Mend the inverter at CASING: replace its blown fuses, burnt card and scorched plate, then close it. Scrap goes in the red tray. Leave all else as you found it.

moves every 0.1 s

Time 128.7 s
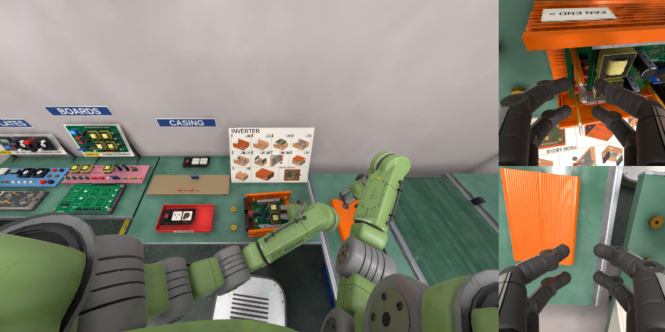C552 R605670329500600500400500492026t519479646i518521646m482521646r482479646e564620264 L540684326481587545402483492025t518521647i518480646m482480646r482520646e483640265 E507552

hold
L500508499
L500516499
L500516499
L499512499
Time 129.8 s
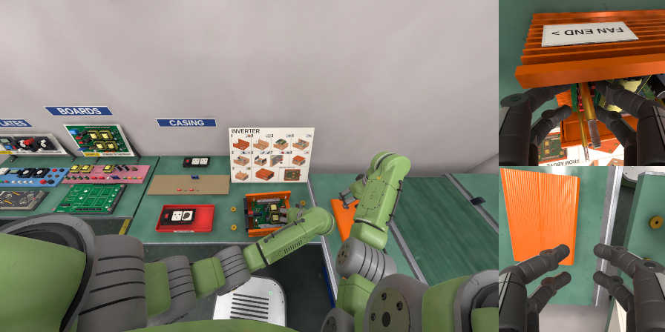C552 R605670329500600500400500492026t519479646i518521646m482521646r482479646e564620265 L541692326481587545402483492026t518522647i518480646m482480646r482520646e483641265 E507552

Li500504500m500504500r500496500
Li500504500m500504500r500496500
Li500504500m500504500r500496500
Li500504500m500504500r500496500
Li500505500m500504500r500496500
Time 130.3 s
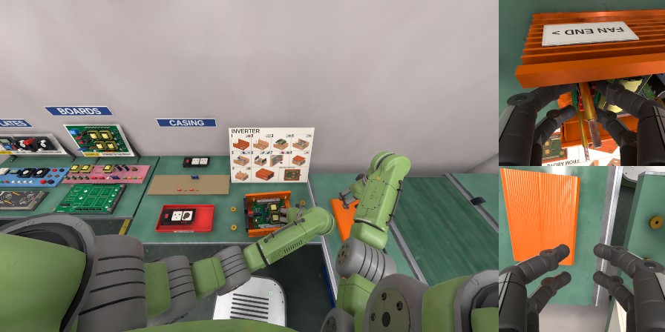C552 R605670329500600500400500492026t519479646i518521646m482521646r482479646e564620265 L541692326481587545402483492020t518522646i518486646m482486646r482514646e483641265 E507552

Li500505500m500504500r500495500
Li500505500m500504500r500495500
Li500505500m500505500r500495500
Li500500499m500505500r500495500
Li500499499m500505500r500495500
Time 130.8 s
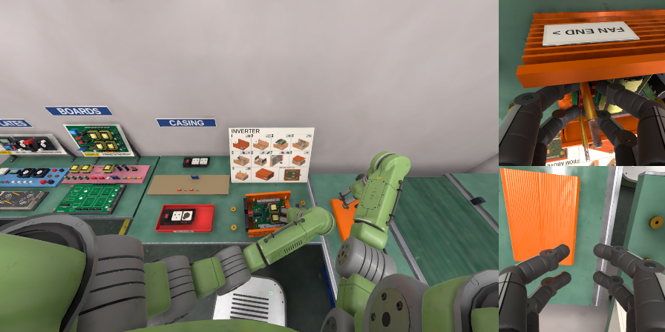C552 R605670329500600500400500492026t519479646i518521646m482521646r482479646e564620265 L541692326481587545402483492016t518522647i518490647m482492647r482507647e483641265 E507552

Lt500491497i500514494m500511494r500489494
Lt500475489i500536479m500532478r500468478
Lt500461477i500549458m500546457r500454457
Lt500458473i500551451m500548452r500452452
Lm500547453
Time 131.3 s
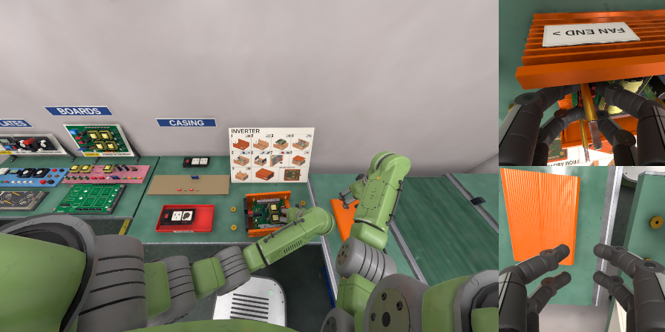C552 R605670329500600500400500492026t519479646i518521646m482521646r482479646e564620264 L541692326481587545402483492012t518520645i518492646m482496645r482504645e482642265 E507552

Lm500547454r500453453
L498501499499500500500t501460475
L498500499493500500500
L498499500485500500500
L498498500482500499500
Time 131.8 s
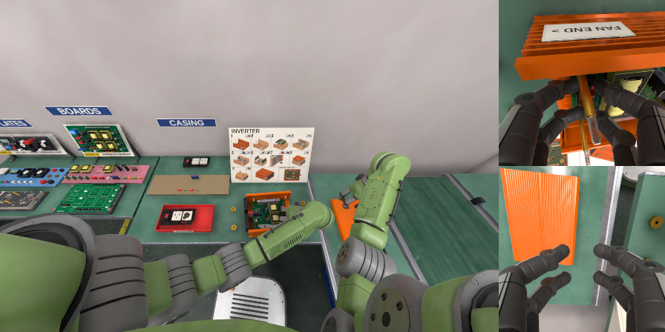C552 R605670329500600500400500492026t519479646i518521646m482521646r482479646e564620264 L541692326482592536402483494012t519519645i518491646m482496645r482504645e484640268 E507552

L498496500483500498500
L498496499489500499500
R498498498 L499497498t499461475i500552450r500454455
hold
L499498497499500500500
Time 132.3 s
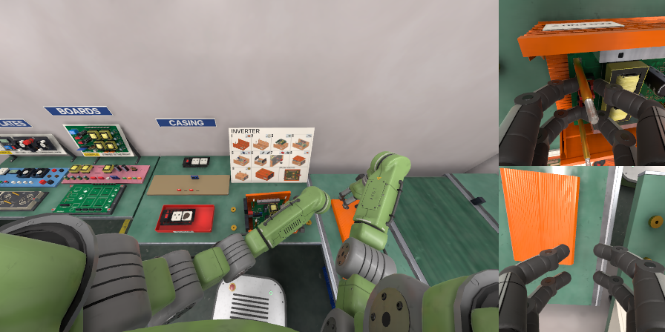C552 R605669328500600500400500492026t519479646i518521646m482521646r482479646e564620264 L541692325483596521401483497012t518519645i518491646m482495645r482504644e486637271 E507552

hold
L499495499
L499483499499502500500
L499469498498506499500
L498458499496514498500
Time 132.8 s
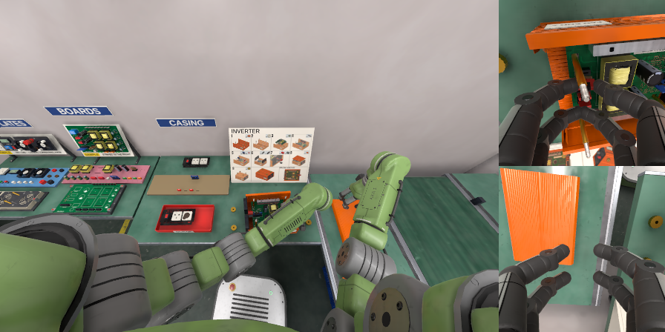C552 R605669328500600500400500492026t519479646i518521646m482521646r482479646e564620264 L541685325485597520401484501011t518519645i518491646m482495645r482504644e485636272 E507552

L497452501494521497500
Re499496499 L490458504493525496500e491481505
L482470507494526496500
L470485511495526496500
L462496514496526495500
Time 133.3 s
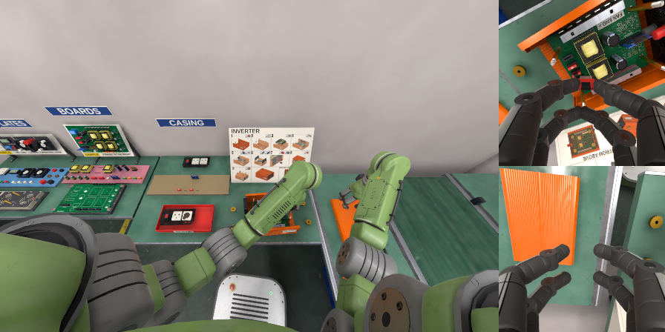C552 R605669329500600500400500492026t519479646i518521646m482521646r482479646e564620264 L534667328499599513411494546011t518519645i518491646m482495645r482504644e478630273 E507552

L455501515496526495500
L451501514497525495500
L447502511498525494500
L443502508499526494500
L438503504500526493500t501462476i500552449
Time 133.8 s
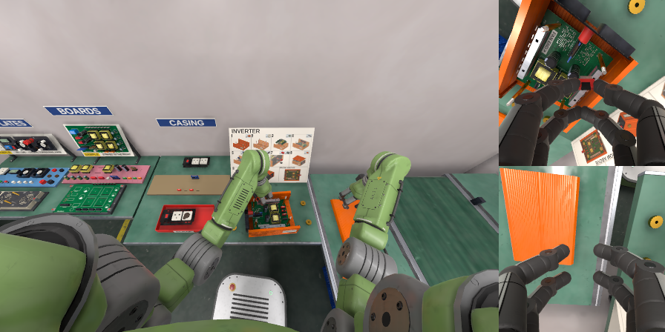C552 R605669329500600500400500492026t519479646i518521646m482521646r482479646e564620264 L507668335515599504443505582011t518519645i518491646m482495645r482504644e461632270 E507552

L434505500501526493500
L432508496502526493500
L432512493502525493500
L433516489503525492500
L435518486504525492500
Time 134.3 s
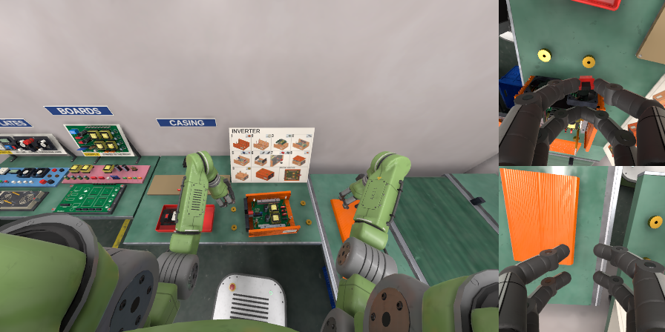C552 R605669329500600500400500492026t519479646i518521646m482521646r482479646e565620264 L472673333531595496488508599011t519519645i518491646m482495645r482504644e450631260 E507552

L438519483504525492500
L444521481504523492500
L461524485504516494500
L478527490502509497500
L490527495
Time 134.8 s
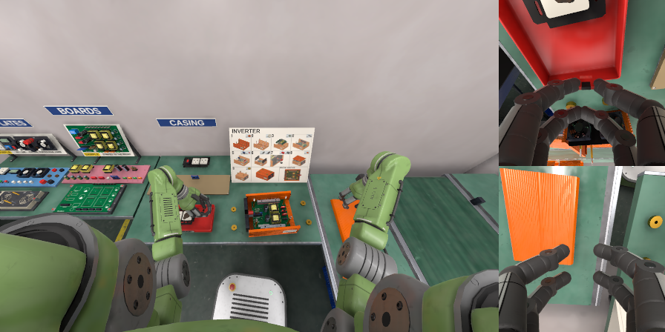C552 R605669329500600500400500492026t519479646i518521646m482521646r482479646e565620264 L448685326542590491522500597011t519519645i518491646m482495645r482504644e446630258 E507552

L497524498500501501500
L500516500
L500509499t500470484i500545464m500540468r500461468
L500504499t500489496i500518491m500516492r500484492
Lt500501500i500500501m500500501r500500501
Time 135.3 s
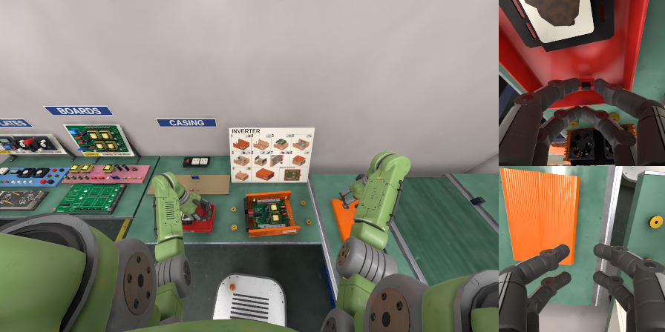C552 R605669329500600500400500492026t519479646i518521646m482521646r482479646e565620264 L447693325541591490523500597012t519520645i518491646m482495645r482505645e446633258 E507552

Lt500501500i500499500m500499500r500501500
Lt500501500i500499499m500499499r500501499
Lt500501500i500499499m500499499r500501499
Lt500505500i500494499m500494500r500506500
Lt500510501i500485500m500484501r500516501
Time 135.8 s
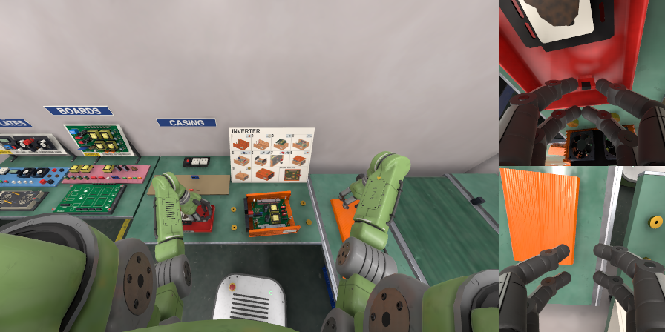C552 R605669329500600500400500492026t519479646i518521646m482521646r482479646e565620264 L447693325541591490523500597020t519523646i518487646m482491645r482508645e446633258 E507552

Li500487500m500484501r500516501
Lt500503501
Lt500498500i500498500
Lt500496500r500503500
L499497499t500496500
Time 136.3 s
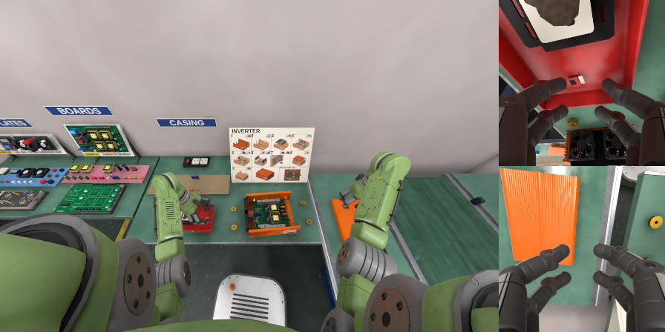C552 R605669329500600500400500492026t519479646i518521646m482521646r482479646e565620264 L447693325541591490523500597038t519529646i518475646m482476646r482524646e446633258 E507552

L499485499t500496500
L500472499t500498500
L500466499
L500468499
L500480499
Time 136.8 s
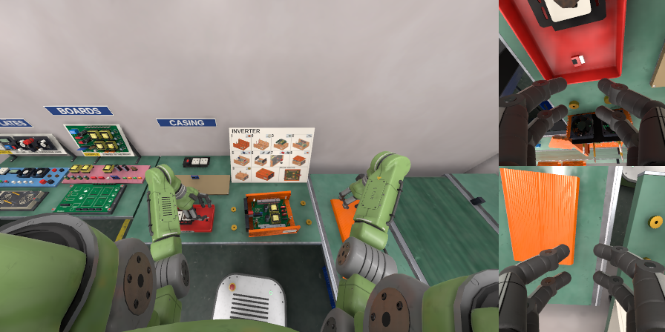C552 R605669329500600500400500492026t519479646i518521646m482521646r482479646e565620264 L447680325541591491523500597034t519525646i518475646m482475646r482525646e446628258 E507552

L500493499
hold
hold
L495501507500499501500t500495500i500505500m500505500r500495500
L490503516500498503500t500489500i500510500m500510500r500490500
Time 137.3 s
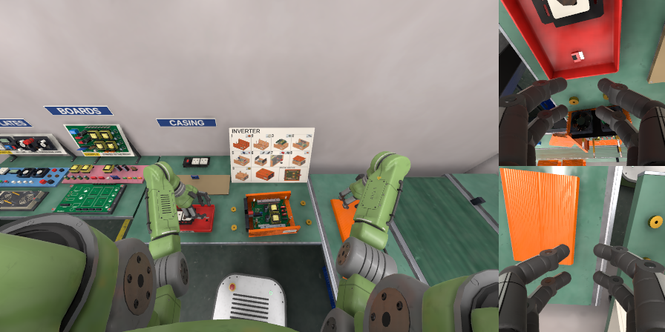C552 R605669329500600500400500492026t519479646i518521646m482521646r482479646e565620264 L446678327540591491523500597032t519524646i518476646m482476646r482524646e446627260 E507552

L482506529500495505500t500495498i500508498m500507498r500493498e491499525
L475509540501492508500t500481492i500527488m500527488r500473488e488500534
Re500498500 L470510547502491509500t500497501i500502501m500502501r500498501
L469510549502491509500t500501502i500497503m500497503r500502503
L472508545502491509500t500505502i500495503m500496503r500504503
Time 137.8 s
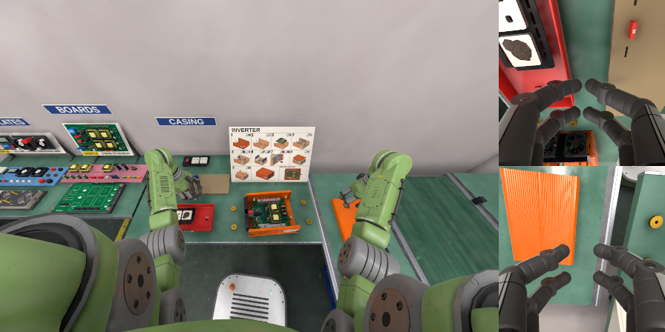C552 R605668329500600500400500492026t519479646i518521646m482521646r482479646e565618264 L433682348529595495510502600007t519512645i518489645m482489645r482512645e439626278 E507552

L476507538502492508500t500502501i500496502m500497502r500503502
L483505527502495506500m500498501
L489503516502497504500
L495501507502498502500i500499500
hold
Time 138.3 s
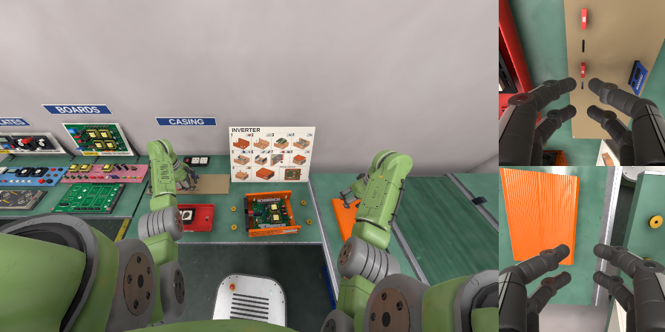C552 R605668328500600500400500492026t519479646i518521646m482521646r482479646e565618264 L425685362521598499501501600013t519514646i518486647m482486647r482514647e436625289 E507552

hold
hold
hold
hold
L501500499
hold
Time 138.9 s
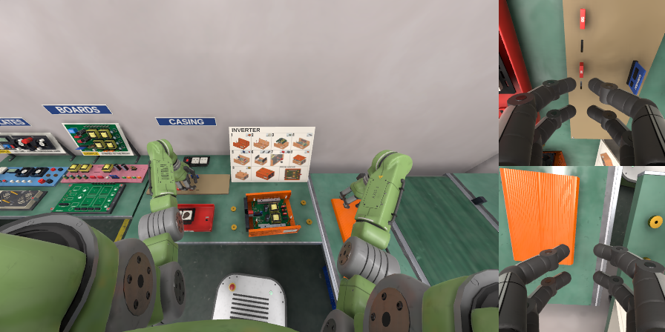C552 R605668328500600500400500492026t519479646i518521646m482521646r482479646e565618264 L425685362521598500501500600013t519514646i518486646m482486647r482515647e436625288 E507552

hold
hold
L502511498
L503522498
L502521498
L501513499
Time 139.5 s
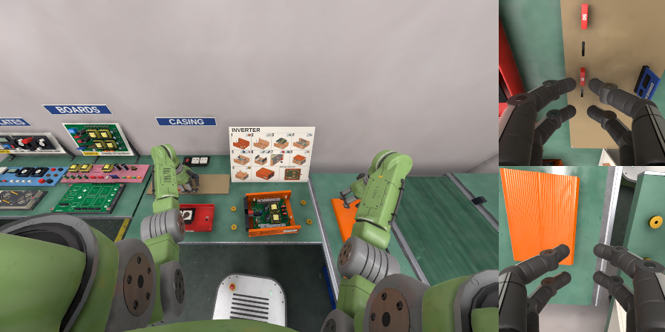C552 R605668328500600500400500492026t519479646i518521646m482521646r482479646e565618264 L426691361521598500501500600013t519514646i518486646m482486647r482515647e437628288 E507552

L500507499
hold
hold
Lt500498500i500502500m500503500r500497500
Lt500495500i500505500m500505500r500494500
Lm500505500
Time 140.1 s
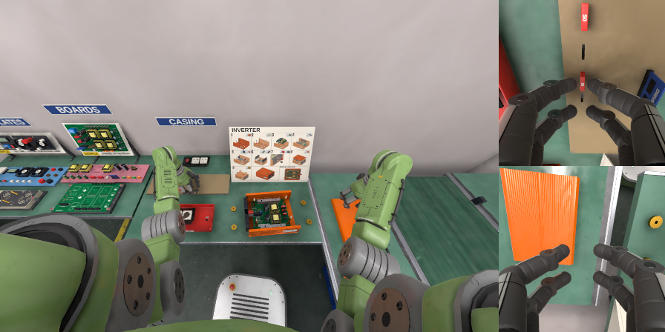C552 R605668328500600500400500492026t519479646i518521646m482521646r482479646e565618264 L426693362521598500501500600009t519512646i518487647m482488647r482512647e437629288 E507552

Lt500495500i500505500m500505500r500494500
Lt500495500i500505500m500505500r500494500
Lt499500500i500501500m500505500
Lt500493496i500512494m500510495r500489494
Lt500485492i500523487m500521488r500478487
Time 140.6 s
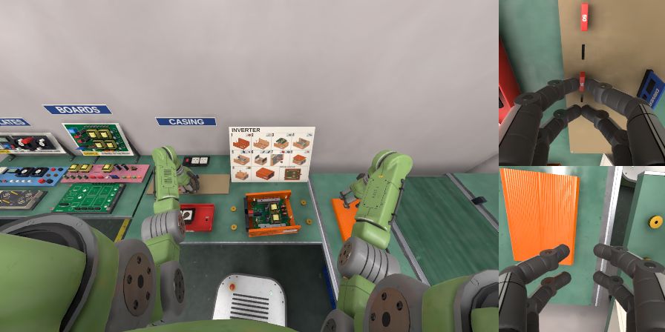C552 R605668328500600500400500492026t519479646i518521646m482521646r482479646e565618264 L426693362521598500501500600002t518509647i518491647m482493647r482506647e437629288 E507552

Lt500478487i500531480m500530480r500470479
Lt500479488i500530482m500529481r500471481
Lt500479488
hold
L500498499
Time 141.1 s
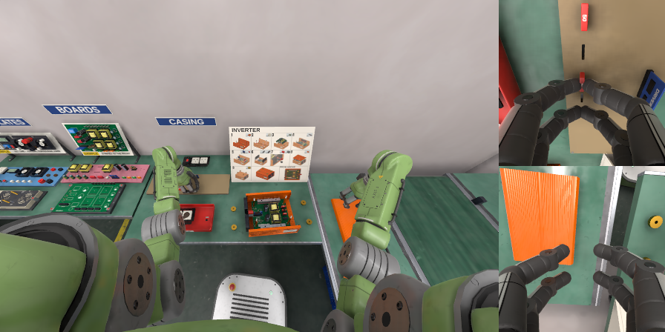C552 R605668328500600500400500492026t519479646i518521646m482521646r482479646e565618264 L426693361521598500501500600000t518507646i518492646m482495645r482504646e437629288 E507552

L500494499
L500490499
L500484499
L500481499
L500484499
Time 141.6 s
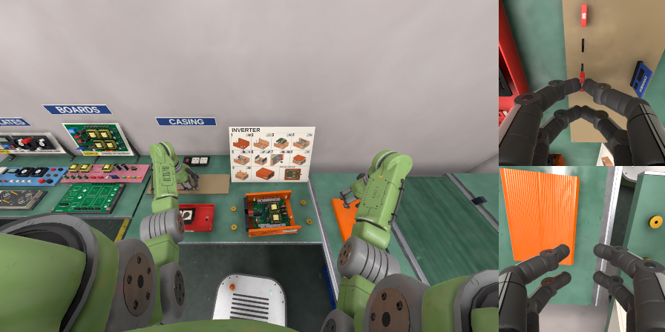C552 R605668328500600500400500492026t519479646i518521646m482521646r482479646e565618264 L426686361521598500501500600000t518507646i518492646m482495645r482504646e437627288 E507552

L500490499
L500495499
hold
L500499499
hold
L501498499t500476486i500534478m500533477r500467477
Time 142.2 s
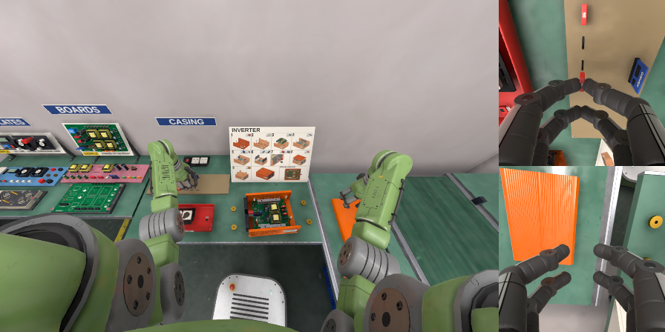C552 R605668328500600500400500492026t519479646i518521646m482521646r482479646e565618264 L426685361521598500501500600000t518507646i518492646m482495645r482504645e437626288 E507552

L507496497t500471481i500540470m500538470r500462469
L516492494500499500500i500541469m500539469r500461468
L530485489
L542479485500499500500m500539469
L549476482
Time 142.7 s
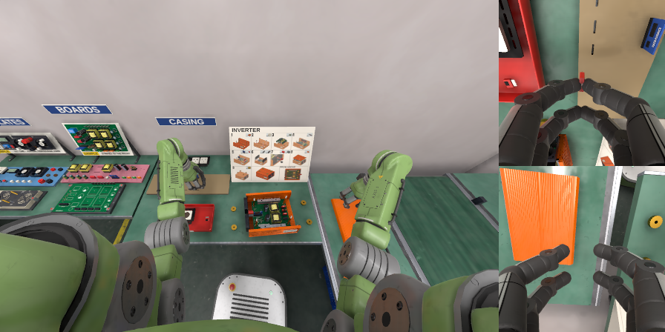C552 R605668328500600500400500492026t519479646i518521646m482521646r482479646e565618264 L441677356520598501499499600000t518507645i518492645m482495645r482504645e442626282 E507552

L552476482499498499500
L553480482
L554485482499499499500
L555490482499499499500
L556495481500498499500
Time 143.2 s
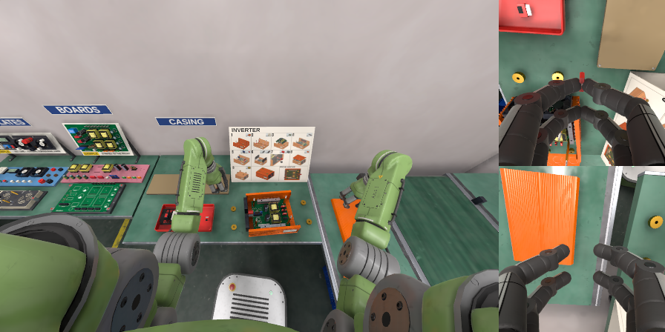C552 R605668329500600500400500492026t519479646i518521646m482521646r482479646e565618264 L470669347521598501496500600000t518507645i518492645m482495645r482504645e450627273 E507552

L557498480
L556499480499499498500
L557499481499499498500
L557500481
L556500481500498499500e514502499
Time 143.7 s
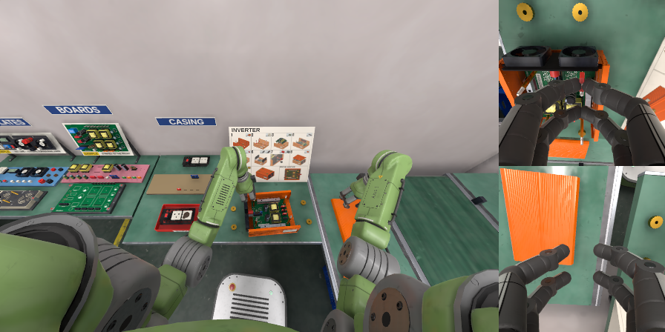C552 R605668329500600500400500492026t519479646i518521646m482521646r482479646e564618264 L501669337521598501494500600000t518507645i518492645m482495645r482504645e457631269 E507552

L556500481
L556500480
L557499481500499499500
L557499481500498498500
L554501482500498498500
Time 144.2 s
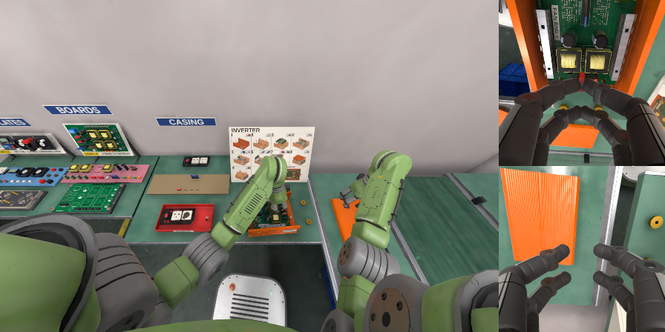C552 R605668329500600500400500492026t519479646i518521646m482521646r482479646e564618264 L532669326522598502491500600000t518507645i518492645m482495645r482504645e467632271 E507552

L545509484
L532519489
L516527494
L504530498
L499524499
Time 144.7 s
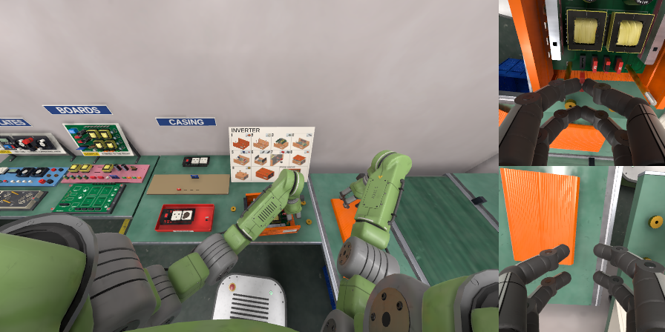C552 R605668329500600500400500492026t519479646i518521646m482521646r482479646e564618264 L543681322522598502490500600000t518507645i518493645m482495645r482504645e473635271 E507552

L500516500
L501508499
hold
hold
hold
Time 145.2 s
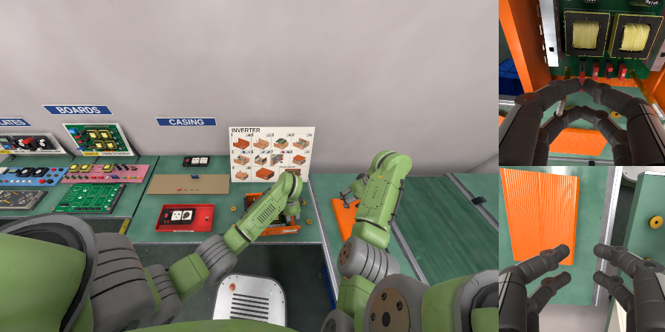C552 R605668329500600500400500492026t519479646i518521646m482521646r482479646e564618264 L544684322523597502490501600000t518507645i518493645m482495645r482504645e473636270 E507552

L500507500t501471480i499541469
L500514499499500499500i499541469
L500511499i499541469
Li499541469
Li499541469
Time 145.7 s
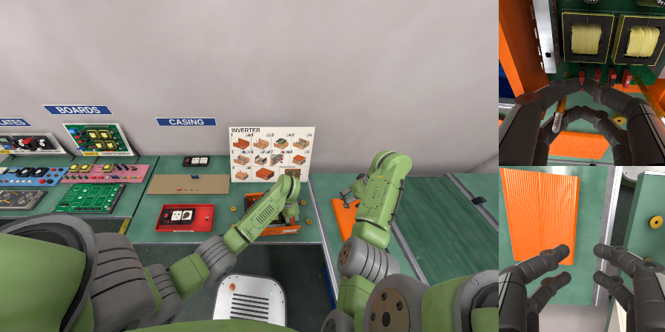C552 R605668329500600500400500492026t519479646i518521646m482521646r482479646e565618264 L544688322523597501491502600000t519507645i518492645m482495645r482504645e472638270 E507552

Lt499471481i499541470
Li499541469
L501501500501501500500
L501501500502503500500
L501501499i499541469
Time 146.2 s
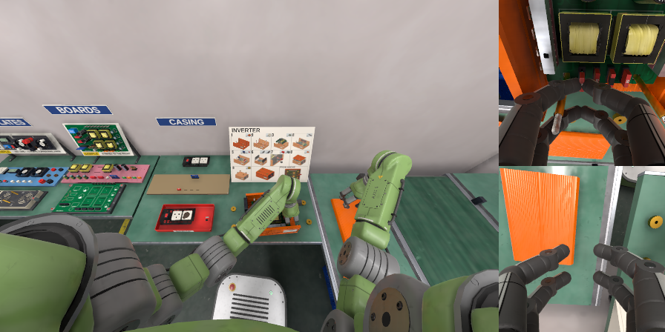C552 R605668329500600500400500492026t519479646i518521646m482521646r482479646e565618264 L544688322523597501493500600000t518507645i518492645m482495645r482504645e473638270 E507552

L501502499i499541469
L500502499i499541469
L500502499i499541469
L500505499i499541469
L499507499i499541469
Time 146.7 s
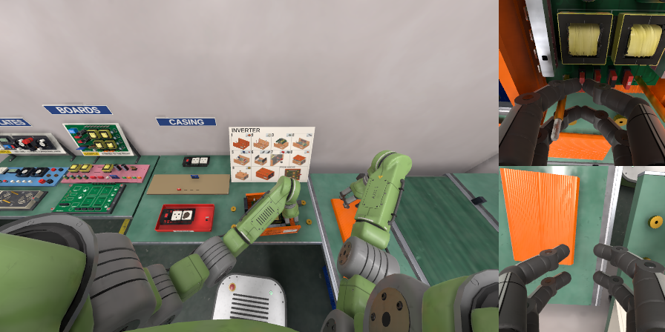C552 R605668329500600500400500492026t519479646i518521646m482521646r482479646e565618264 L544690322523597502494500600000t518507645i518492645m482495645r482504645e472638270 E507552

L499506499i499541470
Li499541470
Li499541470
Li499541470
L499506499i499541470
L499509498i499541470
L499511498500500501500t501471481i498541470
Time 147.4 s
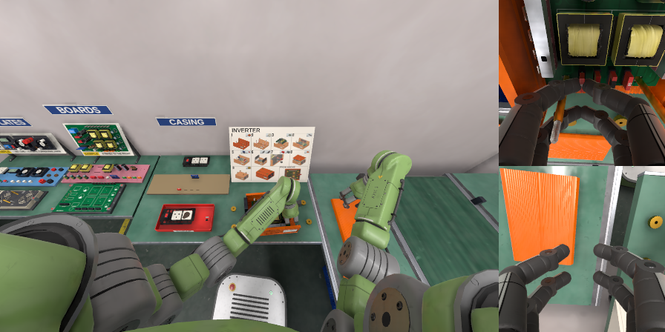C552 R605668329500600500400500492026t519479646i518521646m482521646r482479646e565618265 L544690323523597502494500600000t518507645i518492645m482495645r482504645e472638270 E507552

L498512498i498541470
L498514498
hold
hold
hold
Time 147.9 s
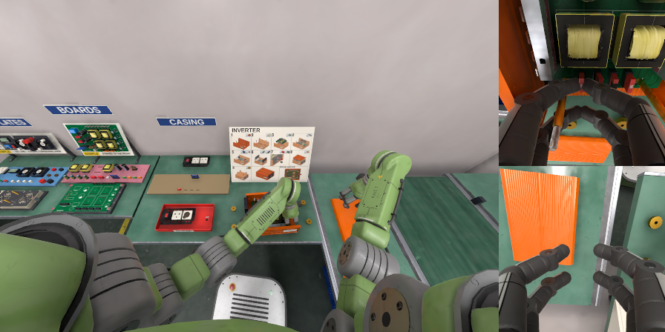C552 R605668329500600500400500492026t519479646i518521646m482521646r482479646e565618265 L544691323523597502494499600000t519506645i518492645m482495645r482504645e473638271 E507552

hold
R496500501499494500500 L499507498t500478487i500533479m500532479r500468478
R492500503498486501500t500504499i500494498m500494498r500506498 L500503499t500492496i500513494m500512494r500488494
R485500506496474502500t500500501i500499500m500499500r500501500 L501499500t500501500i500500501m500499500r500501500
R478500508495463503500t500505499i500492498m500493498r500508498 L501495500t500501500i500499500
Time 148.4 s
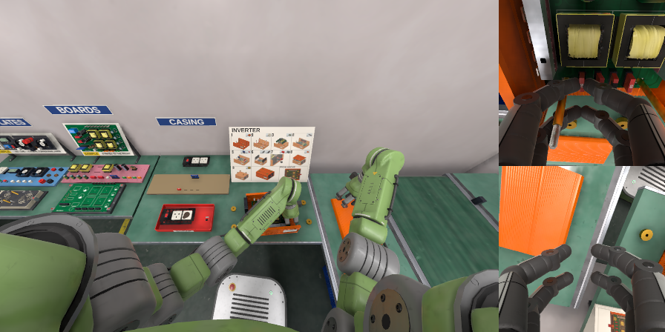C552 R600668331498600495407497463022t519481646i518518646m482518645r482481646e564616266 L544691322522598502494500600001t519508645i518491646m482493646r482506646e473638270 E507552

R473500508494456504500t500498500i500502501m500502501r500498501 L501487500t500501500i500498500m500499500r500501500
R470500508494454506500t500498500 L501477500t500501499i500498499m500499499r500501499
R468499507495454508500 L500463500t500503500i500496500m500497500r500503500
R468499506495454509500m500502501 L496455500t500502500i500495500m500498500r500502500
R466500504495453510500e493498513 L485461504500499501500
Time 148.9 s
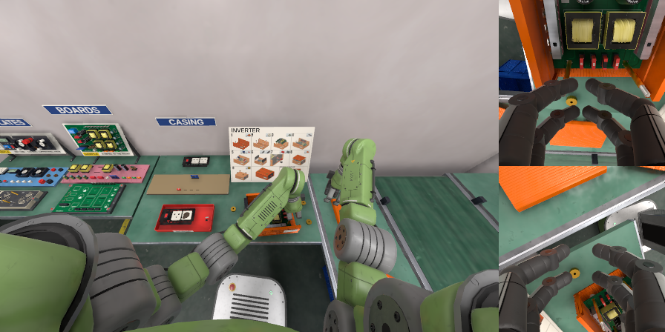C552 R583669335495598481469481407024t519479646i518520646m482520646r482480646e561608273 L543674323523597502493499600008t519511645i518487646m482490646r482509646e473634271 E507552

R465501503496454511500 L471474509t500501500i500498500m500497500r500504500
R464501502496455512500 L458487513t500502501i500499501m500496501r500505501
R463500500496455514500e491499511 L449495516t500503501
R463500497496455515500e491506509 L443499518499500501500m500497501r500503501e478497496
R464500495496455517500 L440500518
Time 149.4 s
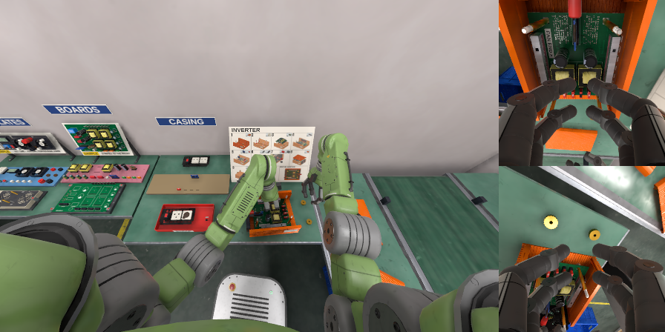C552 R564669334493594468555477419024t519479646i518520646m482520647r482480646e556609278 L518670331522598501493500600012t519514646i518486646m482486647r482513647e464633269 E507552

R465500493497456518500 L437499517
R465502490497457519500e489500504 L434500517500500502500
R465501490498457521500 L430499516
R467502490498458522500 L426500514
R472506490498463520500e491500505 L422500511
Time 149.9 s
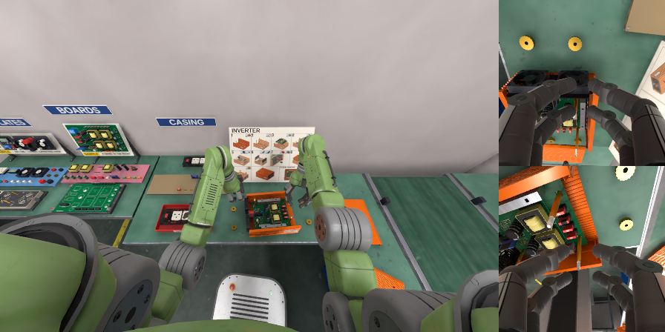C552 R546671330489589456599505486025t519479646i518520646m482520647r482480646e550605281 L481670340521598501493500600012t519514646i518486646m482486647r482514647e454631267 E507552

R477513491498471516500 L419500508
R487522494499483510500 L418499503500499502500
R495526497 L417499499
R499521498 L417499494500500502500
R500513499 L419499490
